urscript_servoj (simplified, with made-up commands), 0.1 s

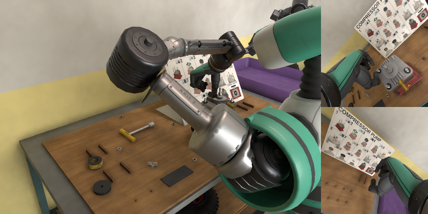R joints 127 89 -75 122 90 -95 37, 416 -343 284, 0 1 -100, 100 -9 0, 12, tips 17 28 107, 18 66 108, 6 43 74, -10 41 66, -21 38 59. L joints 142 30 -98 125 87 -76 86, 402 -13 209, 3 0 -100, -98 20 -3, 12, tips 18 -27 106, 17 -66 108, 6 -44 74, -10 -41 66, -21 -39 60. Torso joints 196. Base. Camera -122 620 578, 68 -57 -46, -64 -77 1
right: servoj([2.2103, 1.5599, -1.3010, 2.1283, 1.5765, -1.6566, 0.6484])
right: rq_move(223)
right: set_thumb([0.017, 0.028, 0.107])
right: set_index([0.018, 0.066, 0.108])
right: set_middle([0.006, 0.043, 0.074])
right: set_ring([-0.010, 0.041, 0.066])
right: set_little([-0.021, 0.038, 0.059])
left: servoj([2.4699, 0.5162, -1.7160, 2.1775, 1.5263, -1.3292, 1.4958])
left: rq_move(222)
left: set_thumb([0.018, -0.027, 0.106])
left: set_index([0.017, -0.066, 0.108])
left: set_middle([0.006, -0.044, 0.074])
left: set_ring([-0.010, -0.041, 0.066])
left: set_little([-0.021, -0.039, 0.060])
set_torso([0.196])
set_base([0.000, 0.000, 0.0000])

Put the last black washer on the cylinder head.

right: set_ring([-0.010, 0.041, 0.065])
right: set_little([-0.021, 0.039, 0.059])
left: servoj([2.4704, 0.5166, -1.7141, 2.1727, 1.5286, -1.3306, 1.4902])
left: set_ring([-0.010, -0.041, 0.065])
left: set_little([-0.022, -0.039, 0.060])
